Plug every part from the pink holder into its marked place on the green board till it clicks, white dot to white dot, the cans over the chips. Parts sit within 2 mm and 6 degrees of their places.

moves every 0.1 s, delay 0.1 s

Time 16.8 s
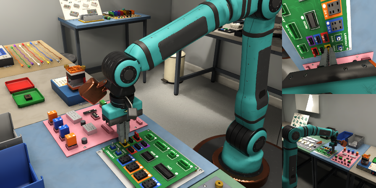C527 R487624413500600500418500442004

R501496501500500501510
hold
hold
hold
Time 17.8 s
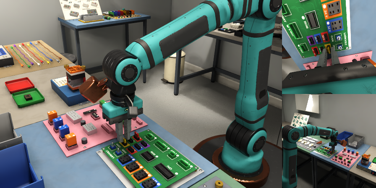C527 R488622413499600500418500442014

R505490533
R508494552
R511497568
R512498578
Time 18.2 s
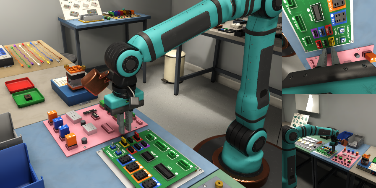C527 R489619421499600500418500442014

R513500576
R511503569
R509506552
R505507533
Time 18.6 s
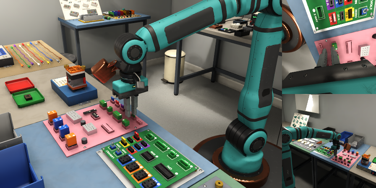C527 R492619445500600499418499442014

R503507517
R501505506
hold
hold
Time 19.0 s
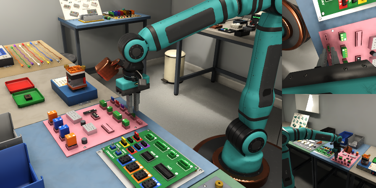C527 R494621453500600500418500442014

hold
hold
R501502501
R501505501
R501508500
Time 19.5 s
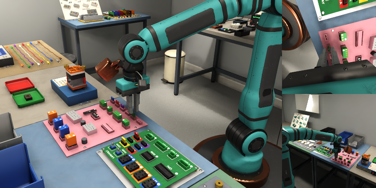C527 R494622454499600500418500442014

R501509500
R501507500
R501505500
R501502500
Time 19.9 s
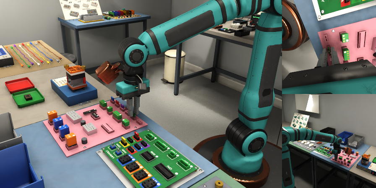C527 R494625454499600500418500442014

R501501500
hold
R501499500500500500486
hold
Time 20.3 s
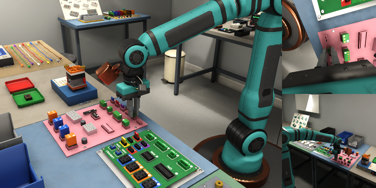C527 R494626454499600500418500442014

hold
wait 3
R501490501
R501481499
R500472491
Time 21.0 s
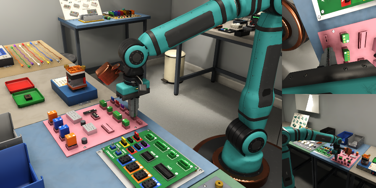C527 R494625453500600500418500442004

R500471479
R499478458
R499487438
R499495424
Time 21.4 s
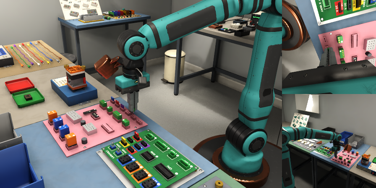C527 R494617448499600500418500442004

R499500421
R499503432
R499508448
R500511469
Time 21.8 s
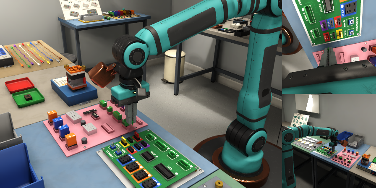C527 R493616424499600501418500442004

R500513485
R501509496
R501506500
hold
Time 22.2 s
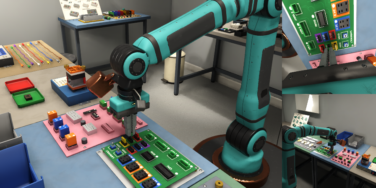C527 R493620416500600500418500442004

hold
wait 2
R500500501
hold
R500502501
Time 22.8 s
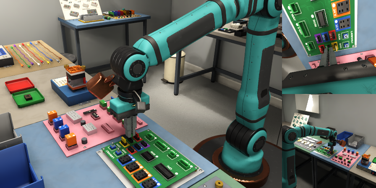C527 R493621416500600500418500442004

R500503500
R501506500
R501508500
R500511500
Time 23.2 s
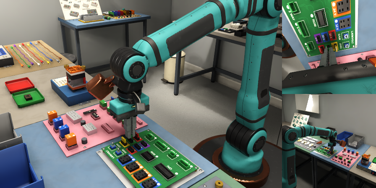C527 R492622416500600500418500442004

R500513501
R500516501
R500517501
R501516500
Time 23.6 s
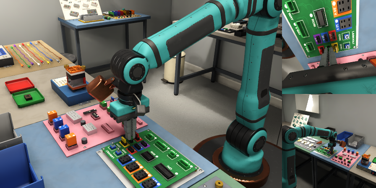C527 R492624416499600500418500442004

R501515500
R501510500
R501504500
R501500501
R501497501
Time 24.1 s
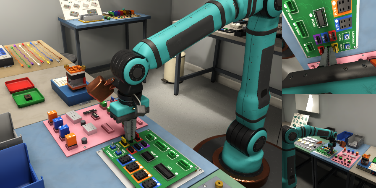C527 R492624416499600500418500442004

hold
hold
hold
R501497500500500500510
hold
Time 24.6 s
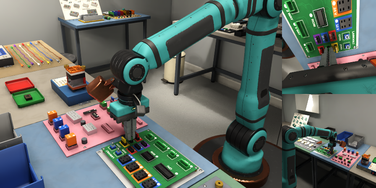C527 R492624416500600500418500442004

hold
hold
R500498501
hold
R500495501
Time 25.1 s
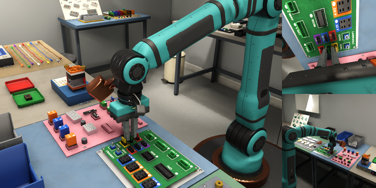C527 R492623416500600500418500442014

R501490501
R500486506
R498486516
R495490533
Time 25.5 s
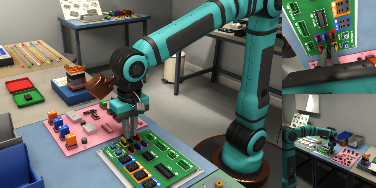C527 R492621416500600500418500442014

R491494551
R489497567
R487498576
R486499580
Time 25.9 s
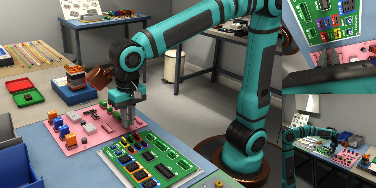C527 R490618430500600500418500442014

R486499581
R487500577
R488502568
R491505551
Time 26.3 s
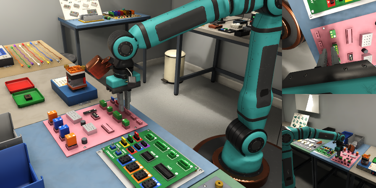C527 R485619455500600499418500442014

R494507532
R498507516
R500505506
R501503502
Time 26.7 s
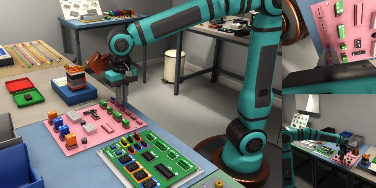C527 R483621469500600500418500442014

hold
hold
hold
R501501500
R500504500
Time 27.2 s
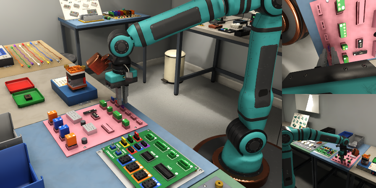C527 R483622469500600500418500442014

R500507500
R500509500
R501508500
R501506500
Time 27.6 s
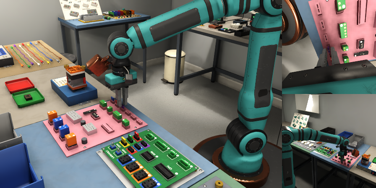C527 R483624469500600500418500442014

hold
hold
hold
R501499500500500500486
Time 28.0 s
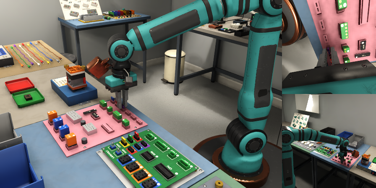C527 R483626469500600500418500442014

hold
hold
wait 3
R501490499
R502481497
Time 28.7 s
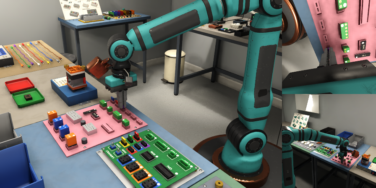C527 R483626469500600500418500442004

R506472486
R512470471
R519477451
R524487434
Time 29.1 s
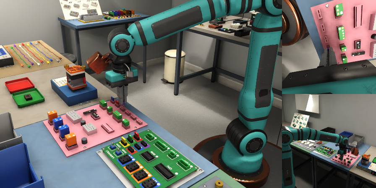C527 R484619466500600500418500442004

R528495423
R530498419
R531499418
R530500419
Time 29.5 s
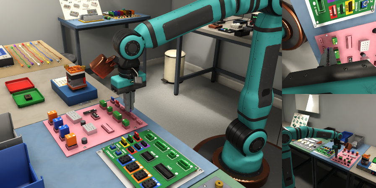C527 R492616443500600501418500442004

R528504425
R524508435
R517512455
R510513473
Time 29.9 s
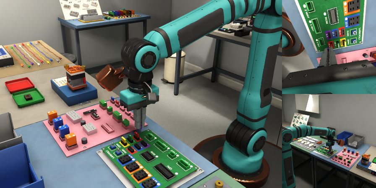C527 R501617418499600501418500442004

R505510489
R502506497
R501502500
hold
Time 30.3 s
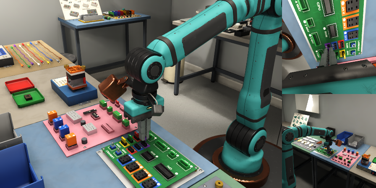C527 R503621411500600501418500442004

hold
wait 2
R501501501
R501502501
R501504501
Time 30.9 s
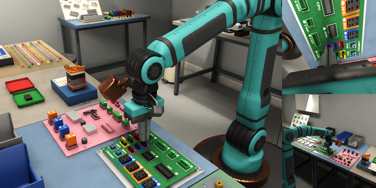C527 R503621411500600500418500442004

R500506501
R501509501
R501511501
R501514501
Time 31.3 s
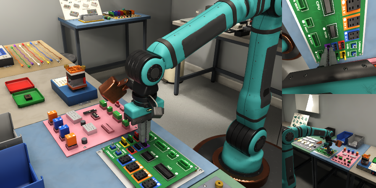C527 R503622411499600500418500442004

R501517501
R501519501
R501519501
hold
